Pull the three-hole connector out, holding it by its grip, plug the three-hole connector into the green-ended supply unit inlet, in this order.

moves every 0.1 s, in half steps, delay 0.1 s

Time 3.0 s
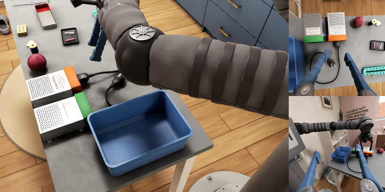C550 R557593428445507416416500555124e651642456 L462643408466593489472501596056e501576331

L476592509496468518500e538522570
L486572502499482513500e527522543
hold
L498522499
hold
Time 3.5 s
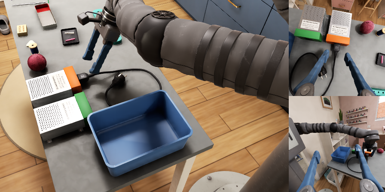C550 R557593428445507417416500555124e651642456 L458658410459589479455500589056e509579346

hold
hold
L490516493501500498493
L478530486501500498488e502508501
L468546479
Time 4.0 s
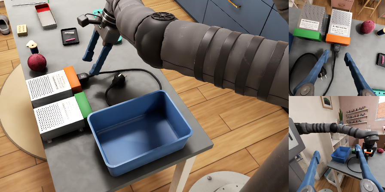C550 R557593428445507417416500555124e651642455 L457660409459589479455500589056e509580346

L468550479
L473546483
L479536488
L487520494
L495510498
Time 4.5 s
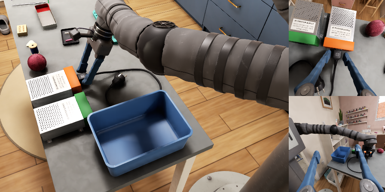C550 R557593428445507417416500555124e651642455 L451669406460589479455500589044e510585347

hold
L500502500500500500460
L500500500500500500460
L500500500500500500460
L500500500500500500465
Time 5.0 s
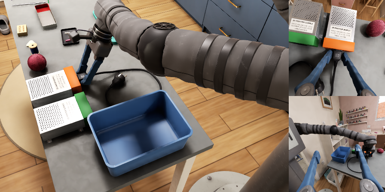C550 R557593428445507417416500555124e651642455 L451670406460589480455500589029e510586347

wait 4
L505500502
L511500505
L518500508
L525500512
L536498517
L547498522
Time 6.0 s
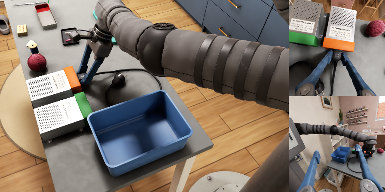C550 R557593428445507416416500555124e651642455 L451670406459589480455500589028e510585347

L556494526
L560488527
L539470511
L528456497
L530440478
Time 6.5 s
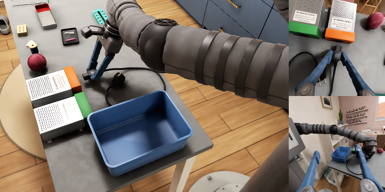C550 R557593428445507417416500555124e652642455 L459668410459589480455500589028e510584347

R500500500 L534438460
L538448436
L545464417
L547486403
L547508396
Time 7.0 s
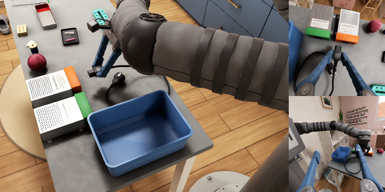C550 R557593428445507417416500555124e651642455 L467657401459589480455499589028e502574334

L540532404
L528552420
L511564443
L495562463e498526479
L486546478e499512493
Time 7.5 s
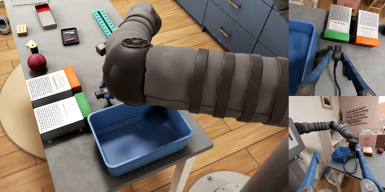C550 R557593428445507417416500555124e651642455 L474663383459589480455500589028e498575318

L481526485e499500497
L486512492e499496497
hold
hold
hold
